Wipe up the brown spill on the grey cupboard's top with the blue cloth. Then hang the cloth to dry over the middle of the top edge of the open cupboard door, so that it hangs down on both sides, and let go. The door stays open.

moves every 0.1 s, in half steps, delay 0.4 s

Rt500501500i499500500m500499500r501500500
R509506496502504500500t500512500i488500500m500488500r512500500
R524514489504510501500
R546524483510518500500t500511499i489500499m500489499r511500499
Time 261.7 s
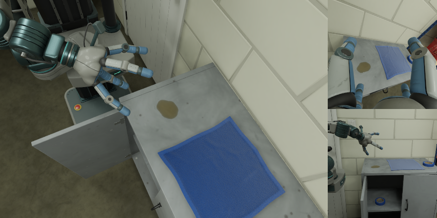C564 R492630336589544491478526406160t500407658i593500658m500593658r407500658e398589396

R566534475515526501500t500511499i490500499m500490499r510500499
R577542469516532501500t500512500i489500500m500489500r511500500
R581544468516534501500t500512500i488500500m500488500r512500500
R579546468516536501500t500506500i488500500m500488500r512500500
R579544468516536501500t500505500i495500500m500495500r505500500e553490426
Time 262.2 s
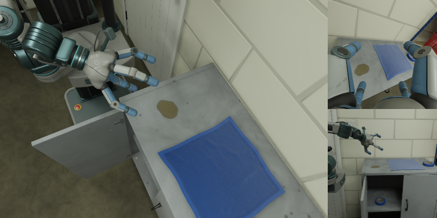C564 R501635332588545483466532412136t500423657i578500657m500578657r422500657e398590392

R581544468515536501500t500504500i495500500m500495500r505500500
R581544468515534501500t500504500i495500500m500495500r505500500
R583544467516534501500t500510499i485500499m500485499r515500499
R583544465516536501500t500504500i495500500m500495500r505500500
R583544467516536501500t500498500i503500500m500503500r497500500
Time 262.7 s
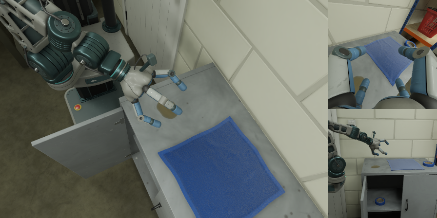C564 R522647323579550464441544432111t500436657i565500658m500565658r435500658e410589375

R583544467516534501500
R581544468516534501500
R579542468515534501500
R568536472513530502500
R551528478510522500500
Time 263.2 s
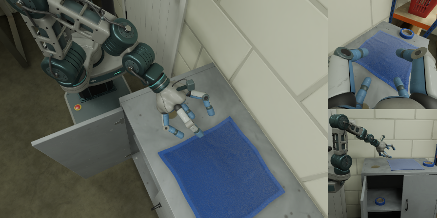C564 R542658315567557452425551458101t500440657i559500657m500559657r441500657e435588367

R528516486506512499500
hold
R502500500500502500500
hold
R500500498
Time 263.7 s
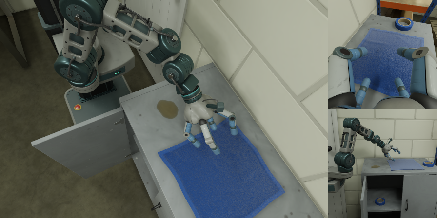C564 R559667307553564445417554485105t500438657i562500657m500562657r438500657e465592363

R499508496
R498518492
R500528488
R499536486
R500534488
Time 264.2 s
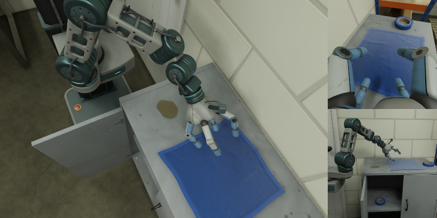C564 R559668307552564444417554485105t500438657i562500657m500562657r438500657e466592364

R500528492
R500522498
R500520500
R500514500
hold
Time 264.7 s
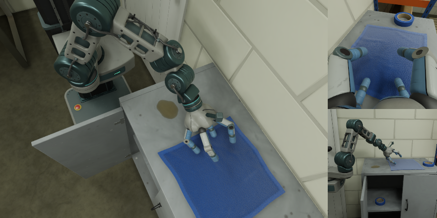C564 R559676304552564444417554485105t500438657i562500657m500562657r438500657e470595361

hold
hold
R500504500
R500506500
R500508500m500501500
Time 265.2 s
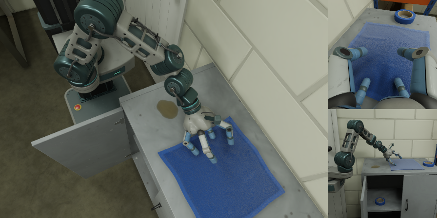C564 R559679304552564444417554485105t500438657i562500657m500562657r438500657e471596361

R500510500r499500500
Rm500502500
Rr498500500
Rm500504500
Rr497500500
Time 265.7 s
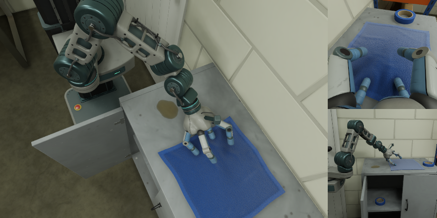C564 R559679304552564444417554485104t500438657i562500657m500561657r439500657e472596361

Rt500506500i495500500m500496500r505500500
R498510502m500495500
R497512505t500505500i495500500m500495500r505500500
R497510505t500505500i495500500m500495500r505500500
R496510503t500505500i495500500m500495500r505500500
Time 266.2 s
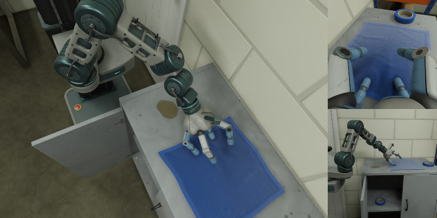C564 R559679304552564444417554485101t500439657i561500657m500560657r440500657e472596361

Rt500505500i495500500m500496501r504500501
R498508502t500505500i495500500m500496501r504500501
R498508502t500505500i495500500m500496501r504500501
R498508502t500505500i495500500m500496500r505500500
R498508502t500505500i495500500m500496500r505500500
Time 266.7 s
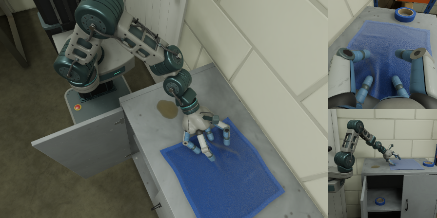C564 R558681304552564444417554485083t500447657i554500657m500550657r450500657e472596361

R498508502t500505500i495500500m500496500r505500500
R496508503t500505500i495500500m500496500r504500500
Rt500504501i495500500m500497501r504500501
R498506502t500504501i495500500m500497501r504500501
R498506502t500505500i495500500m500497501r504500501
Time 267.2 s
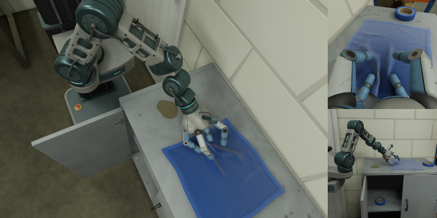C564 R558682305552564444417554485067t500455657i547500658m500541657r459500657e472596361

R498506502t500506499i495500500m500496500r505500500
R498506502t500506499i495500500m500496500r505500500
R498506502t500505500i495500500m500496501r505500500
R498506502t500504500i495500500m500497501r504500500
R498506502t500504500i495500500m500497501r504500500
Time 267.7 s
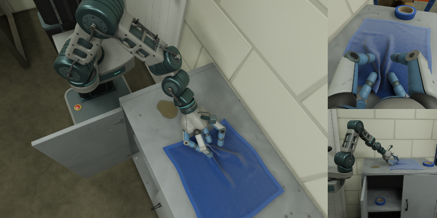C564 R557683306552564444417554485052t500463658i540500658m500534657r467500657e472596361

R499506504t500505500i495500500m500496500r504500500
R499506504t500504500i495500500m500496500r504500500
R499506504t500505500i495500500m500496501r504500501
R498506502t500505500i495500500m500497501r503500501
R498506502t500505500i495500500m500497501r504500501
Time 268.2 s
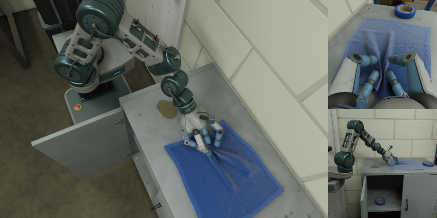C564 R556684306552564444417554485035t500471657i532500658m500525657r475500657e472596362

R498506502t500505500i495500500m500496500r505500500
R498506502t500505500i495500500m500496500r505500500
R498508502t500505500i495500500m500495500r506500500
R496508503t500505500i495500500m500495500r506500499
R496510503t500505500i495500500m500494500r502500499
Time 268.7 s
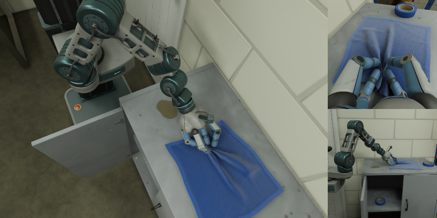C564 R556685307552564444417554485023t500478657i525500658m500520657r481500658e473596362

Rt500505500i495500500m500498499
Rt500505500i495500500m500499499
Rt500505500i495500500
R498510502t500505500i495500500r502500499
Rt500505500i494500500
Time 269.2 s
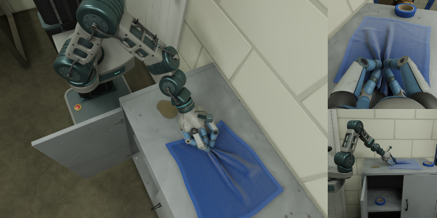C564 R556685307553564444418555485012t500486657i518500658m500517659r483500659e472596362

Rt500506499i494500499
Rt500507499i492500499
Ri491500498
Ri490500498
R495510505500498502500t500506497i492500496m500497499r503500499
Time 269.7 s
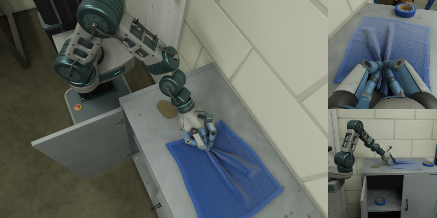C564 R556685307553564444418555485007t500492659i513500659m500518658r483500658e472596362

R487510515500492502500t500515492i479500488m500484492r517500492
R473508528503484504500t500523485i467500477m500472483r529500483
R456504543503476506500t500529480i459500469m500464475r536500475
R442500556503468506500i460500469
R437498563503462504500
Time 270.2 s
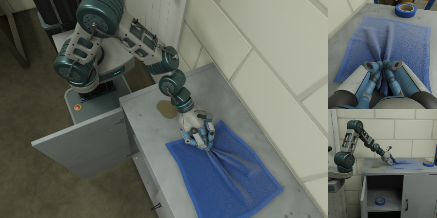C564 R555685309554563445418555483005t500493660i512500660m500517658r484500658e471596362

R435498566503462504500
R437500565503462504500
R439504565505464503500t500527481e417492504
R442506566505470503500e424500507
R446506568502480502500e436498517
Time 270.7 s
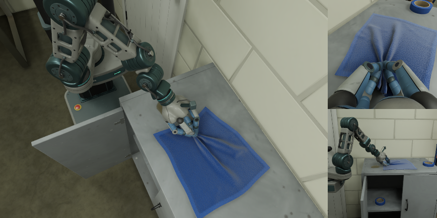C564 R541685323565566462424552461002t500494659i510500660m500516657r485500658e451590363

R452506568502488502500e446502525
R456506566e450500528
R448506557e453498530
R447506539e450498528
R449506500500500502500e457502519
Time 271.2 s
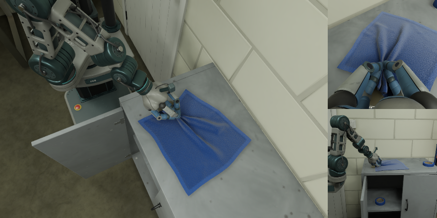C564 R527686341570567478433552447002t500495659i510500660m500516657r486500657e433589367

R458506461e471504506
R488506437
R520506435
R550506455
R568506481
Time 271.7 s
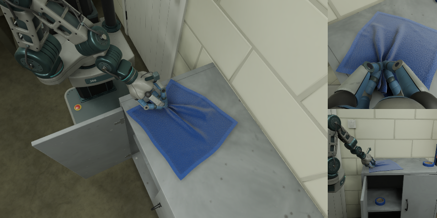C564 R515686345570567478434552446002t500495659i510500660m500516657r486500657e421589373

R568506513
R557506542
R529506564
R502506573
R470506563
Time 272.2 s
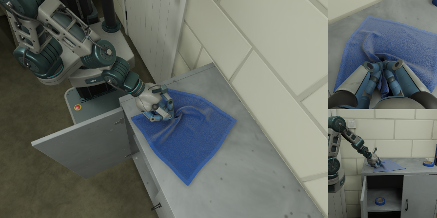C564 R524686336570568478433552447002t500495659i510500660m500516657r486500657e428591368

R446506545
R433506513
R431506483e445496511
R448506455e460500504
R467502435e482502491
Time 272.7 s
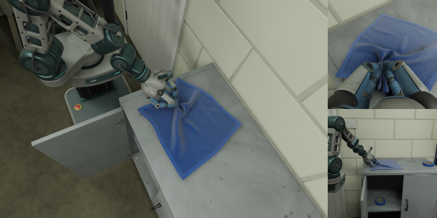C564 R524686352570568478434552446002t500495659i510500660m500516657r486500657e428590373

R490490427
R504470426
R510446437500502500500
R510430445500506500500
R511418453500512498500
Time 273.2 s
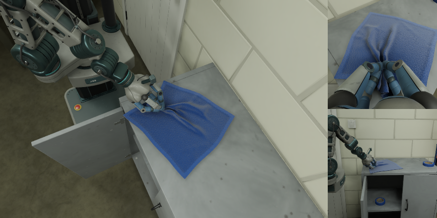C564 R513685343570568478433552446002t500495659i510500660m500516657r486500657e420589373

R515412454500518498500
R517406454498522498500
R517404454498524498500
R517402454498524498500
R519402451498524498500
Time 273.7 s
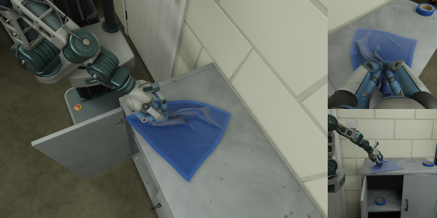C564 R516666326568568473429552452002t500495659i510500660m500516657r486500657e415588373

R519402451500526498500
R519402453499526496500
R519402453497524496500
R519402451496524499500
R519404453498524498500
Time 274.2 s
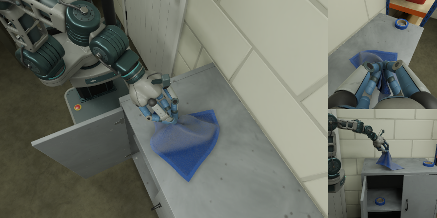C564 R520643314562567459422552466002t500495659i511500660m500516657r486500657e415588372

R518410456498524498500
R513428465498520498500
R511452475498514500500
R506476487
hold
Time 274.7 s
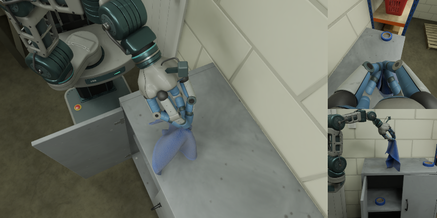C564 R525614300552565445417554485002t500495659i511500660m500516657r486500657e430588366

hold
hold
hold
R500500500500502498500
hold
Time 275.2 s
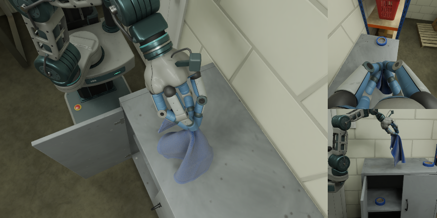C564 R526608297549565442416554490002t500495659i511500660m500516657r486500657e437589365

hold
hold
hold
hold
hold
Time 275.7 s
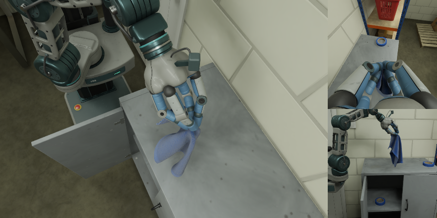C564 R526608297549564441417555490002t500495659i511500660m500516657r486500657e437589365

hold
hold
hold
hold
hold
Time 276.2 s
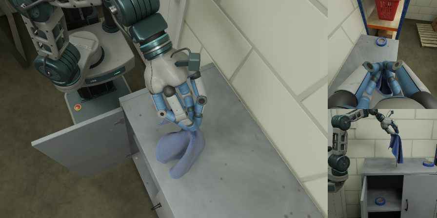C564 R526608297549564441417554490002t500495659i511500660m500516657r486500657e437589365

hold
hold
hold
hold
hold
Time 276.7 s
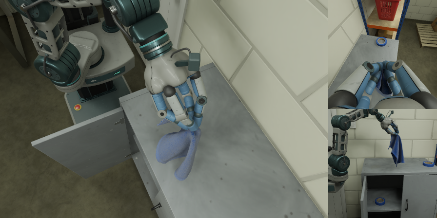C564 R526608297549564441417554490002t500495659i511500660m500516657r486500657e437589365

hold
hold
hold
hold
hold
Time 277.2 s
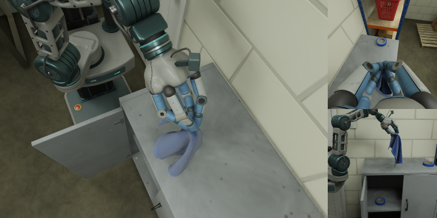C564 R526608297549564441417554490002t500495659i511500660m500516657r486500657e437589365

hold
hold
hold
hold
hold
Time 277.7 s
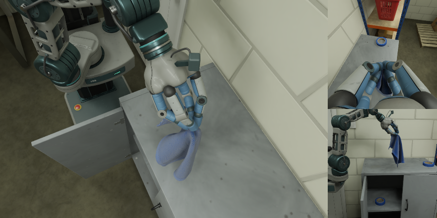C564 R526608297549564441417554490002t500495659i511500660m500516657r486500657e437589365

hold
hold
hold
hold
hold
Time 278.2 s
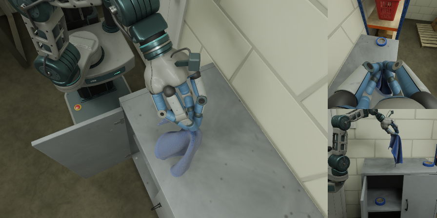C564 R526608297549564441417554490002t500495659i511500660m500516657r486500657e437589365

hold
hold
hold
hold
hold
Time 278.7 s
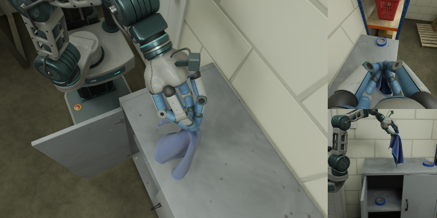C564 R526608297549564441417554490002t500495659i511500660m500516657r486500657e437589365

hold
hold
hold
hold
hold
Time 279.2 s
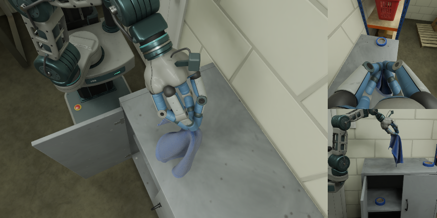C564 R526608297549564441417554490002t500495659i511500660m500516657r486500657e437589365

hold
hold
hold
hold
hold
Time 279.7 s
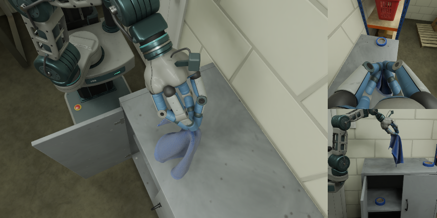C564 R526608297549564441417554490002t500495659i511500660m500516657r486500657e437589365

hold
hold
hold
hold
hold
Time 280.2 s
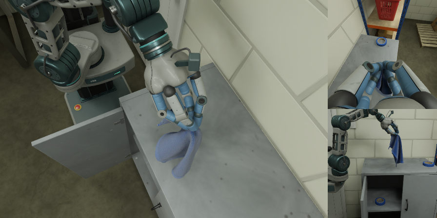C564 R526608297549564441417554490002t500495659i511500660m500516657r486500657e437589365

hold
hold
hold
hold
hold
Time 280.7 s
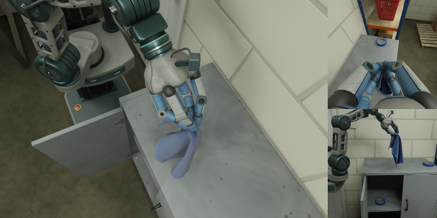C564 R526608297549564441417554490002t500495659i511500660m500516657r486500657e437589365

hold
R486508501500496502500
R468518502500490502500
R442530503500484500500
R424542507500478500500
